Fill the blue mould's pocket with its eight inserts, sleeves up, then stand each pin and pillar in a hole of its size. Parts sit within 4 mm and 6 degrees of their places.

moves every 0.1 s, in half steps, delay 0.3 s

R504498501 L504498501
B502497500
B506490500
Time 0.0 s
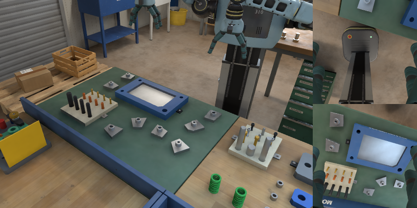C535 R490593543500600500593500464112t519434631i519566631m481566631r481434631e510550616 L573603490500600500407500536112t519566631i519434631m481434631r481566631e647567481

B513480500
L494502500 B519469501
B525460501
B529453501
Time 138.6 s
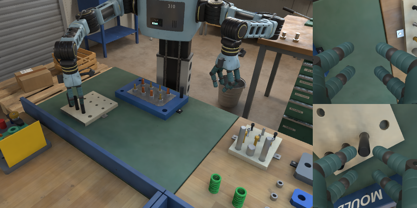C535 R419652472500600500537500407019t519482631i519517631m481517631r481482631e423594549 L567627463500600500559500419027t518521631i519478631m481479631r481521631e620587516

hold
hold
Rt500504500i500494499m500495500r500504500
hold
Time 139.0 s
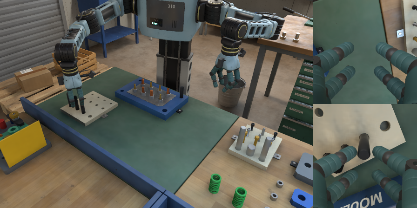C535 R419653472500600500538500408019t519482631i519517631m481517631r481482631e423594549 L567627463500600500559500419027t518521631i519478631m481479631r481521631e620587516

Ri500494500r500504500
Rt500499500i500501500m500495500r500504500
Ri500501500m500495500r500504500
Rm500495500r500504500
Rm500495500r500504500
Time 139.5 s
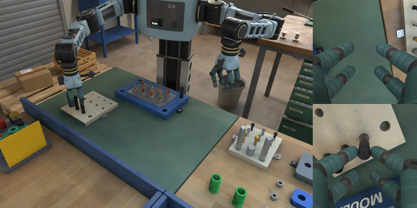C535 R419653472500600500538500408013t519485631i519514631m481513631r481486631e423594549 L567627463500600500559500419027t518521631i519478631m481479631r481521631e620587516

Rm500495500r500504500
Rr500504500
Rr500504500
Ri500498499m500498499r500501499
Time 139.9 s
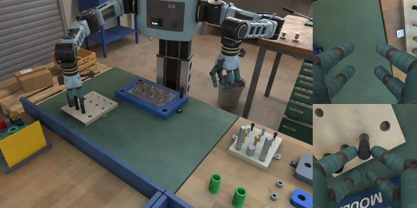C535 R419653472500600500538500408015t519484631i519515631m481508631r481490631e423594549 L567627463500600500559500419027t518521631i519478631m481479631r481521631e620587516

Rt500505499i500492497m500492496r500507497
Rt500504500i500495500m500498500r500504500
Rt499500500i500499500m500499500r500501500
Rt500503499i500494498m500493497r500507497
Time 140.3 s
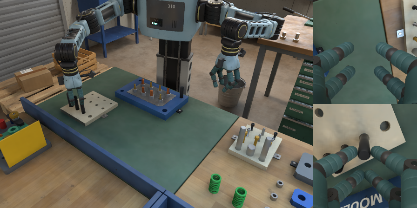C535 R420653472500600500538500408015t519484631i519515631m481506632r481492631e423594549 L567627463500600500559500419027t518521631i519478631m481479631r481521631e620587516

Rt500507497i500487494m500486493r500513493
Rt500510496i500484493m500483491r500516492
Rr500515492
Rt500510496m500483491r500515492
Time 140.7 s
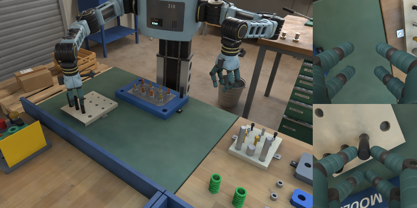C535 R420653472500600500538500408013t518484631i519514631m481506632r481493631e423594549 L567627463500600500559500419027t518521631i519478631m481479631r481521631e620587516

hold
R500488506
R500468506
R500454506
